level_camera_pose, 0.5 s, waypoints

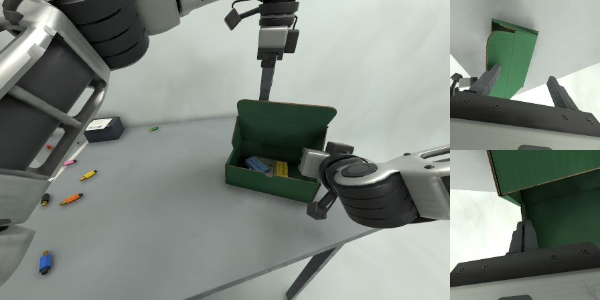R 236 221 307, 29 37 88, -95 -2 32, 2. L 103 79 393, 4 99 16, 29 -16 94, 88. Base. Head 18 34. Camera 347, 0 55 83, 100 0 0
R559555327529537588405498532002 L526520348504599516529484594088 B500500500 E500500

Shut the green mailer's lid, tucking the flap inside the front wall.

R559555327529536589405498532000 L524532340497600492530508595091
